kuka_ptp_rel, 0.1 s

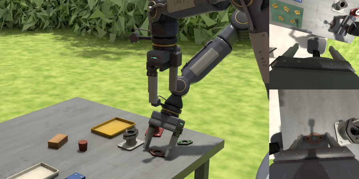R joints 13 55 24 95 -23 27 -57, 522 -43 836, 11 49 -87, 97 -23 0, 84. L joints -26 22 -1 91 -18 77 31, 434 100 1092, 0 0 -100, 0 -100 0, 110. Torso joints 522. Camera 10 985 1411, 48 -82 -30, -87 -50 0

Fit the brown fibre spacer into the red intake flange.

R: PTP_REL {A1 0.09, A2 0.02, A3 0.04, A4 -0.05, A5 0.02, A6 0.08, A7 -0.09}
R: GRIP(61.6)
